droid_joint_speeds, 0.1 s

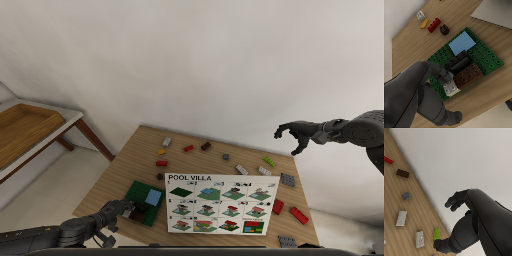R joints -6 67 20 126 70 -77 12, 368 -373 312, 1 0 -100, 97 26 1, 69, tips 15 5 124, 24 89 126, 6 89 125, -10 40 66, -22 39 59. L joints -4 84 -67 131 -16 -39 84, 164 303 44, -11 4 -99, -95 29 12, 65, tips 15 -5 124, 23 -84 125, 6 -85 124, -10 -40 66, -21 -39 59. Torso joints 372. Base. Head 0 47. Camera 68 -2 724, 68 0 -73, 0 -100 0

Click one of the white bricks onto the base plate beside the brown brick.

[0.02, 0.01, -0.03, -0.01, 0.00, 0.01, 0.01, 0.29, 0.000, 0.000, 0.000, 0.000, 0.000, 0.000, 0.000, 0.000, 0.000, 0.000, 0.000, 0.000, 0.000, 0.000, 0.000, -0.01, -0.05, 0.00, -0.07, 0.00, 0.05, -0.04, 0.28, 0.000, 0.000, 0.000, 0.000, 0.000, 0.000, 0.000, 0.000, 0.000, 0.000, 0.000, 0.000, 0.000, 0.000, 0.000, -0.001, 0.000, 0.000, 0.00, 0.00, 0.00]
